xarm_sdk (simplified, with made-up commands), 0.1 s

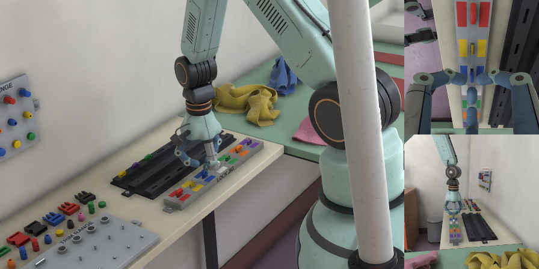R 353 -217 47, 0 0 -100, 69 -72 0, 18, tips 0 -17 132, 15 9 133, -14 9 133. Base. Camera -176 1067 855, 34 -82 -46, -94 -34 -7
arm.set_servo_cartesian([353.1, -217.5, 46.7, 179.9, 0.1, 43.6])
arm.set_gripper_position(110)
arm.move_thumb(0.0, -16.9, 132.3)
arm.move_index(14.9, 9.0, 132.5)
arm.move_middle(-14.5, 9.1, 132.7)
base.move(0.0, 0.0, 0.0)

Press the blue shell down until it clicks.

arm.set_servo_cartesian([352.2, -219.5, 46.7, 179.9, 0.1, 43.6])
arm.set_gripper_position(53)
arm.move_thumb(0.0, -12.4, 132.3)
arm.move_index(10.9, 7.0, 132.5)
arm.move_middle(-10.4, 6.4, 132.8)
